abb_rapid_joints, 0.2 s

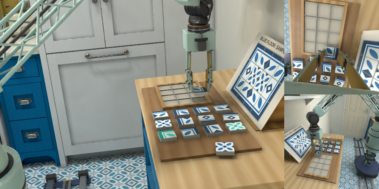R joints -38 53 75 0 53 -51, 774 570 89, -1 -2 -100, 100 -2 -1, 57. Torso joints 153. Camera 420 -867 667, 7 92 -38, 99 -11 -8
MoveAbsJ [-37.5,53.2,75.2,-0.3,52.7,-51.0], vmax, fine, tool0;
g_MoveTo 57.1;
Set_torso [153.3];

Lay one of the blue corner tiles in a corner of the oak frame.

MoveAbsJ [-37.4,53.3,76.1,0.3,50.5,-52.1], vmax, fine, tool0;
g_MoveTo 52.9;
